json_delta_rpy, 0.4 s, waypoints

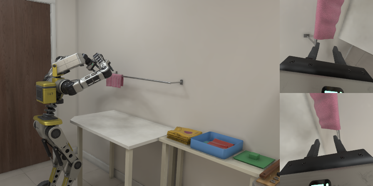R 509 -105 460, 73 0 -68, 68 0 73, 46. L 507 105 458, 78 0 -63, -63 0 -78, 45. Base. Camera -883 -2023 649, 67 72 -16, 74 -67 4

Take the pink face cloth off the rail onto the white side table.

{"right": {"position": {"x": 104.1, "y": 7.6, "z": 5.2}, "rotation": {"roll": 0.1, "pitch": 19.2, "yaw": 0.9}}, "left": {"position": {"x": 88.3, "y": -0.6, "z": -4.2}, "rotation": {"roll": -0.1, "pitch": 1.3, "yaw": 1.0}}, "base": {"forward": 0.3, "left": 0.0, "turn_left": 0.0}}
